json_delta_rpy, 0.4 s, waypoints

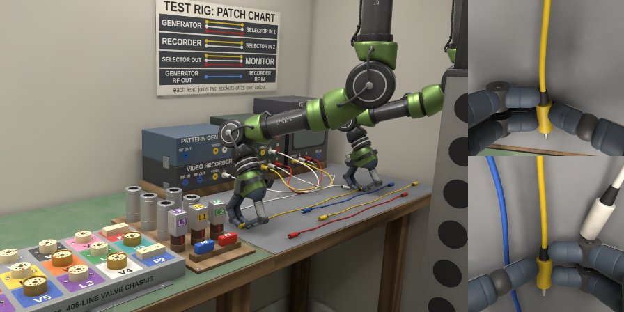R 278 -151 -2, 5 -6 -100, 100 0 5, 7, tips 0 -14 126, 12 10 129, -12 10 130. L 280 369 -4, 5 8 -100, -100 1 -5, 5, tips 0 10 124, 12 -12 127, -12 -11 129. Base. Camera -471 1099 413, 72 -66 -21, -67 -74 3

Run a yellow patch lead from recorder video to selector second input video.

{"right": {"position": {"x": 2.3, "y": 0.0, "z": -4.9}, "rotation": {"roll": -0.3, "pitch": -0.4, "yaw": -0.1}, "grip": 0.00, "thumb": {"thumb_x": 0.0, "thumb_y": 10.9, "thumb_z": -4.8}, "index": {"index_x": 0.0, "index_y": -8.6, "index_z": -4.1}, "middle": {"middle_x": 0.0, "middle_y": -10.3, "middle_z": -5.7}}, "left": {"position": {"x": -0.1, "y": -0.8, "z": -3.1}, "rotation": {"roll": 0.1, "pitch": 0.1, "yaw": -0.1}, "grip": 0.00, "thumb": {"thumb_x": 0.0, "thumb_y": -5.3, "thumb_z": -2.1}, "index": {"index_x": 0.0, "index_y": 5.3, "index_z": -1.4}, "middle": {"middle_x": 0.0, "middle_y": 6.8, "middle_z": -3.2}}, "base": {"forward": -0.2, "left": 0.1, "turn_left": 0.0}}
